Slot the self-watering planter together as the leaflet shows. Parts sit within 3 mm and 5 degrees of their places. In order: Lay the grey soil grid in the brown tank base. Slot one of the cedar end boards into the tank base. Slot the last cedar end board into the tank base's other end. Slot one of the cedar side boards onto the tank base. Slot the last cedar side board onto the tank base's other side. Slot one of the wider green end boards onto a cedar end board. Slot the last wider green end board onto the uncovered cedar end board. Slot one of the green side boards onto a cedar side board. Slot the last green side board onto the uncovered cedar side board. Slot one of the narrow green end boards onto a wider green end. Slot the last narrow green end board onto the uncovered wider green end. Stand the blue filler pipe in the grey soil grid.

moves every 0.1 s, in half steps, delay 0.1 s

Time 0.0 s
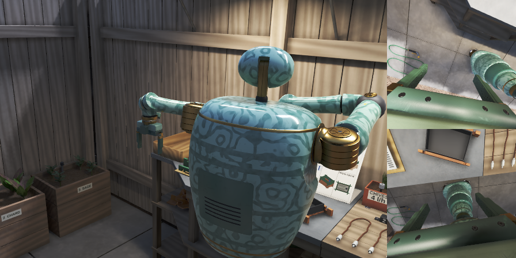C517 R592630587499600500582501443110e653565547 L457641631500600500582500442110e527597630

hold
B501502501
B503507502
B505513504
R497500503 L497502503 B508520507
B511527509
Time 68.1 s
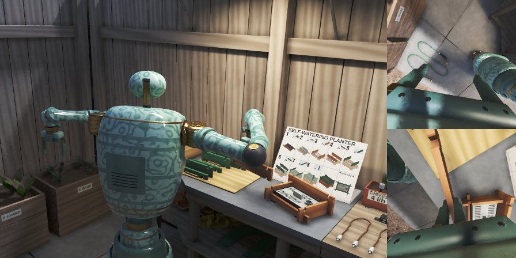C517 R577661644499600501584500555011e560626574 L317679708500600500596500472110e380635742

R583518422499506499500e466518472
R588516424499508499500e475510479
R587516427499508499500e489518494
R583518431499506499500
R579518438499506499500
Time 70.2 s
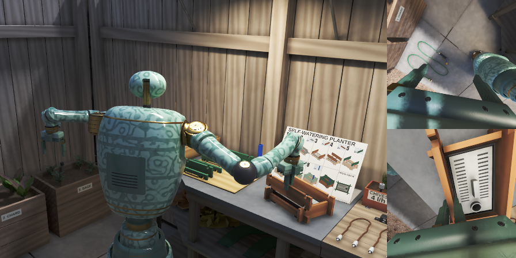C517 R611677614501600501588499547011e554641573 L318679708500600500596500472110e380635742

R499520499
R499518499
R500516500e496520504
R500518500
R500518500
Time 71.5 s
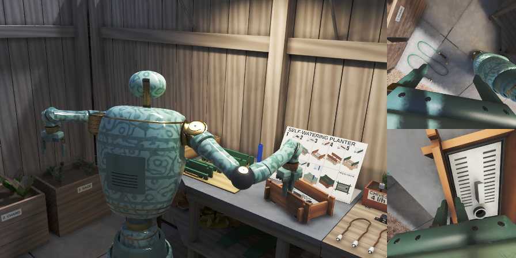C517 R611683614501600500588499547022e553645573 L318680708500600500596500472110e380635742

R499460501
R495446510e512460495
R488442522500498500510e516460499
R474458549500496500500
R459482574500492500500
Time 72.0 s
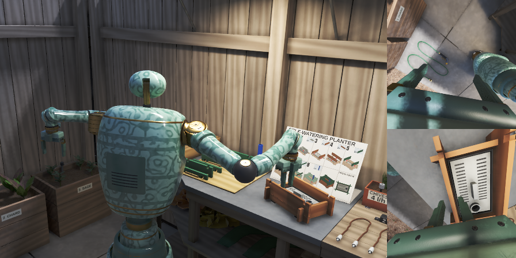C517 R608671620501600501588499548032e556636573 L317679708500600500596500472110e380635741

R449498592500492500500
R443500600501492501500e532482525
R440502597501492501500e536490532
R437502597501490501500e541488541
R436502595501490501500e545482548
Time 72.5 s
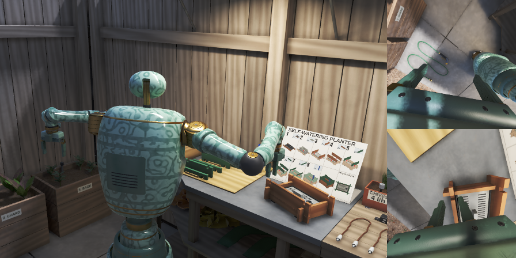C517 R594671645501600500584499555032e564631579 L317679708500600500596500472110e380635742

R432504594501490501500e546480553
R427506592500490500500e548482557
R426508588500490500500e547482565
R422508584501492501500e546482575
R418506582501492501500e544480582
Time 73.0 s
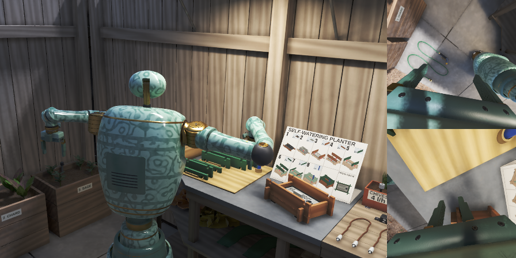C517 R575673668500600500579500562032e576626596 L317680708500600500596500472110e380635742

R414506578503490500500e539478592
R410508573501490501500
R406508569501490501500
R403506566501490501500
R400506563503490500500
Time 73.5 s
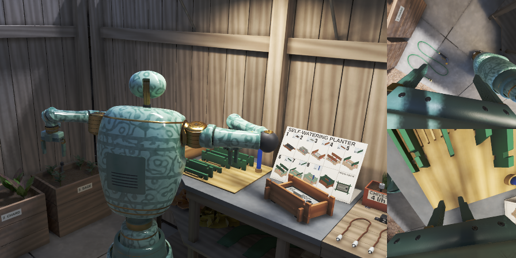C517 R551675686500600500573500568032e585620623 L317679708500600500596500472110e380635742

R399506559503490500500
R396506556501490501500e490478633
R396506553501492501500
R396506550501492501500
R402508545501492501500
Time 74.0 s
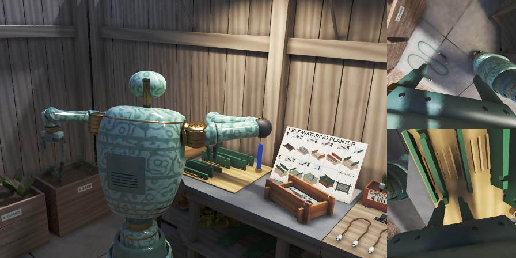C517 R525677700500600500567500574032e582616657 L317680708500600500596500472110e380635742

R424512536501494501500
R447516525503496500500
R470516515
R484512507501498501500
R493506504
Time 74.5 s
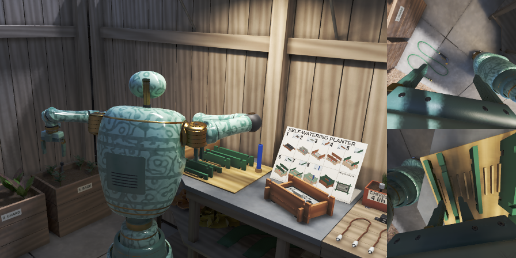C517 R512681706500600500565500576032e575616672 L317680708500600500596500472110e380635742

hold
hold
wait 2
R500512500
R501526501
R503532500
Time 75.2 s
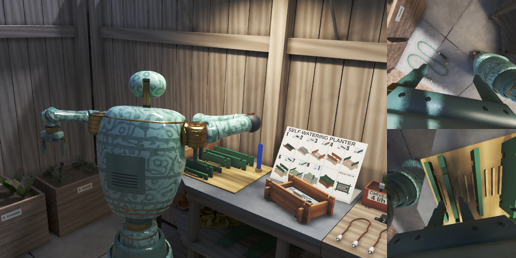C517 R512683706500600500564500577032e575618672 L317680708500600500596500472110e380635742

R501530499500498500500
R500524497
R499516499
R500508500
R500504500
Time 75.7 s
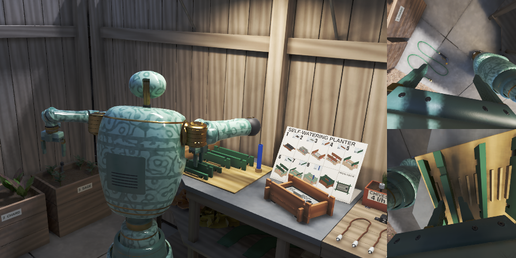C517 R512689706500600500564500577032e575622673 L317680708500600500596500472110e380635742

hold
hold
R499498499500500500468
hold
R501500499
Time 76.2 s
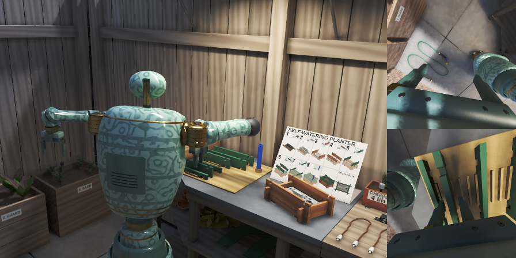C517 R512690706500600500564500577011e575622673 L317680708500600500596500472110e380635742

R501500499
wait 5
R499502499
hold
hold
R500486500
R501466499
R510446496500504500500
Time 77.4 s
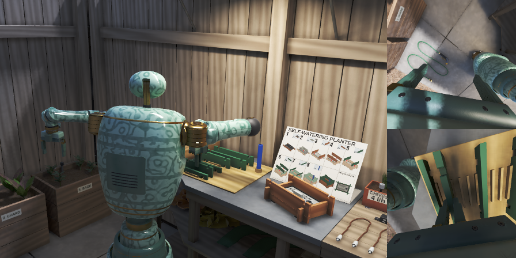C517 R512688706500600500564500577011e575620672 L317680708500600500596500472110e380635742

R524438488500510500500
R552450476500518500500
R578466463500528500500
R595476455500534500500
R598478452499536499500
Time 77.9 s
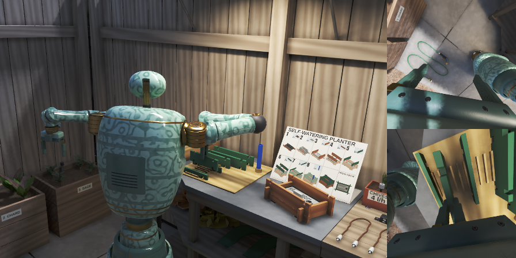C517 R524676701499600501575500566011e583615653 L317680708500600500596500472110e380635742

R601478450499536499500
R599478448499536499500
R599480448499538499500
R598480447499538499500
R598478444499538499500
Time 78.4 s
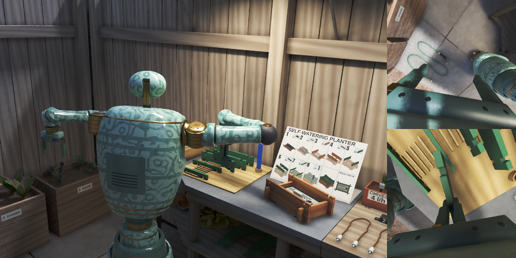C517 R550671688499600501592501538011e585620621 L317679708500600500596500472110e380635742

R598478441499538499500
R596478438499538499500
R594480437499538499500e471524425
R591478434499536499500e473524435
R592478431499538499500e472520444
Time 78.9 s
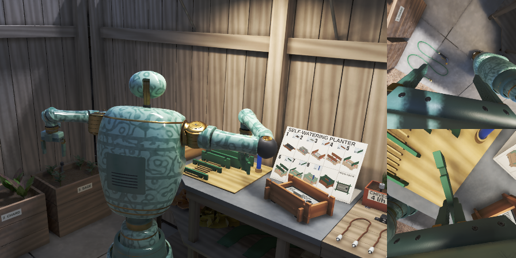C517 R574665672499600501600501506011e578626599 L317680708500600500596500472110e379635742

R589482428499538499500e473516451
R586486425499540499500e472502452 Le503500500
R586492422497540497500e472494452
R583494419497538497500e474494461
R579496418499538499500e476494465
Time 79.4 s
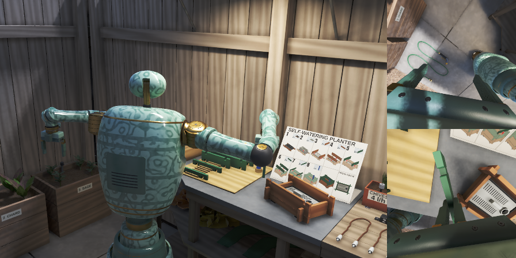C517 R596662654500600501596501472011e571628587 L317679708500600500596500472110e380635742

R578496416499538499500e478490471
R577496412499538499500e481488474
R574496412499538499500e486498483
R573496408499538499500e489504488
R570500408497538497500e495504494
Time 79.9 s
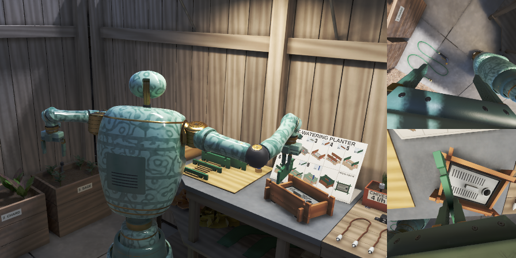C517 R616661631499600501581501442011e567627582 L317679708500600500596500472110e380635742

R568498409497538497500
R567496408499538499500
R564498407499536499500e509504513
R561498416499534499500e518504522
R546506435497526500500
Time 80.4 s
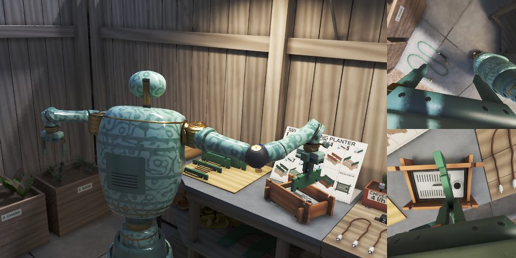C517 R633660608500600501558501418011e568627584 L317680708500600500596500472110e380635742

R530512453496518498500
R518514472497512497500
R512512486
R506506495
hold
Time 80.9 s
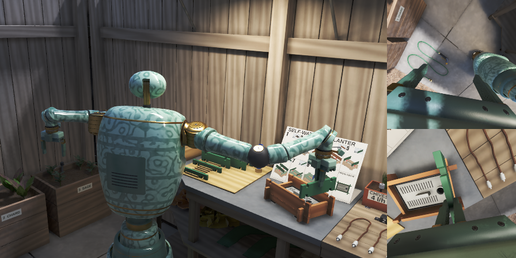C517 R639664599500600500547500412011e570628586 L317679708500600500596500472110e380635742

hold
hold
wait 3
R500512500
R501524501500502503500
R501530501
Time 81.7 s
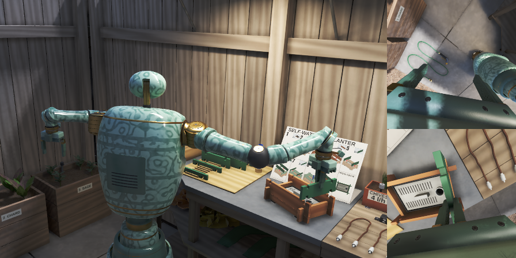C517 R639666599500600500547500412011e570628586 L317680708500600500596500472110e380635742

R501528501
R499524499
R499520499e499518499
R500518500
R500518500
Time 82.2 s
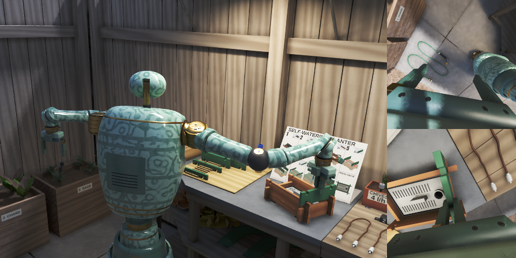C517 R639672599499600500546500411011e570632586 L317679708500600500596500472110e380635742

R499518499
R499516499
R499510499
hold
R500504500
hold
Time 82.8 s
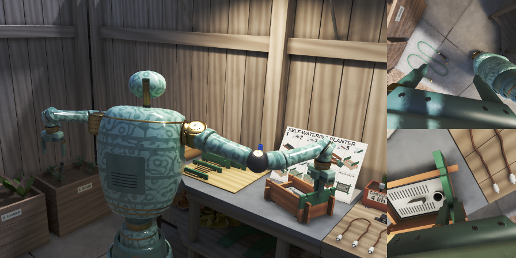C517 R639675599500600500546500411011e569633586 L317680708500600500596500472110e380635742

hold
R500502500500500500511
R499498499
R499482499
R499460501
R494444508500496500500
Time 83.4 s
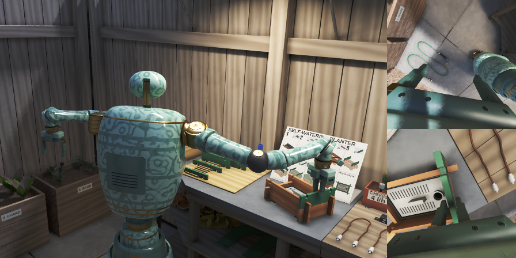C517 R639672599500600500546500411022e569631586 L317679708500600500596500472110e380635742

R485444519500492500510
R470464541500484500500e491492487
R453486563500474500500e485504481
R441502580500466500500e485506481
R435510588501464501500e485506484
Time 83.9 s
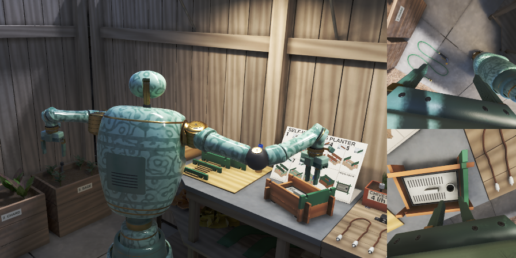C517 R630664611501600499561499421032e567629582 L317679708500600500596500472110e380635742

R432512594501462501500e493506493
R430510592501462501500e501504501
R432510591501462501500e505498506
R432512591501462501500e511498512
R432510594501462501500e518500522
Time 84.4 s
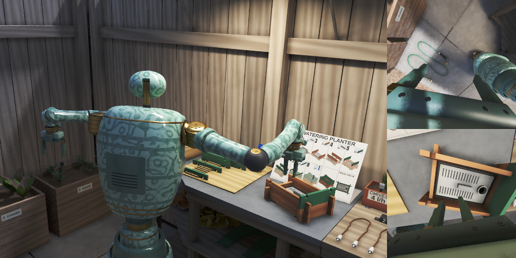C517 R613667635501600499584499446032e567629582 L317679708500600500596500472110e380635742

R430510595503462503500e524502532
R430512595501462504500e527500535
R432510594501462501500e530494541
R433508592501462501500e535492549
R433510592501462501500
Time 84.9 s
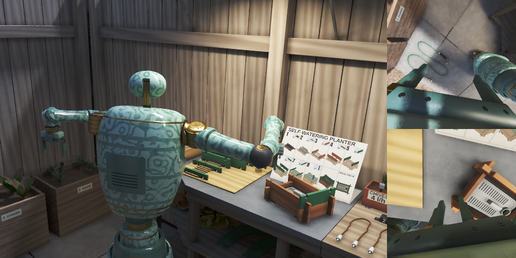C517 R595670659500600499597500477032e574628592 L317680708500600500596500472110e380635742

R432510594501462501500
R430510592501462501500
R432508594503462500500
R432510594503462500500
R432510594501462501500
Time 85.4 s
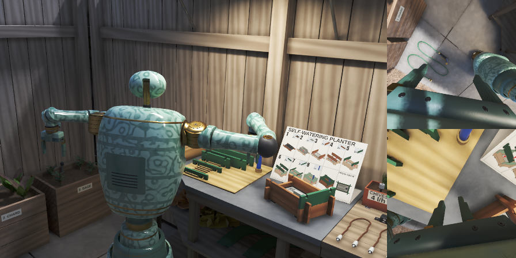C517 R577672684500600500599500511032e583623611 L317679708500600500596500472110e380635742

R433510592501462501500
R433510592500462500500
R432510594501462499500e503474615
R432508594503462500500e493476613
R433508595503462500500e485480613
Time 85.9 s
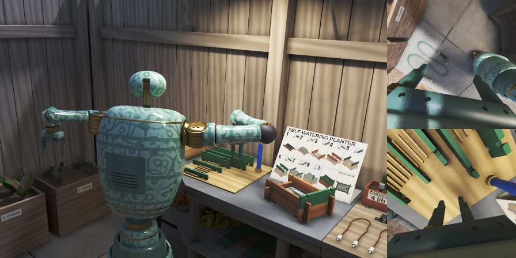C517 R560675707501600499590500543032e585616640 L317679708500600500596500472110e380635742

R432510594501462501500
R433510592501462501500
R433510590501464501500
R436510587503466500500
R452514566503472500500
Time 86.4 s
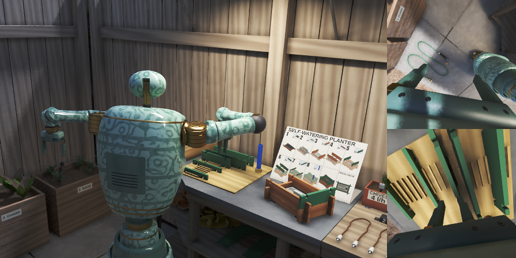C517 R543678731500600499572501570032e577615668 L317680709500600500596500472110e380635742

R467518547503480500500
R482516528503490500500
R491512514503494500500
R497506506
hold
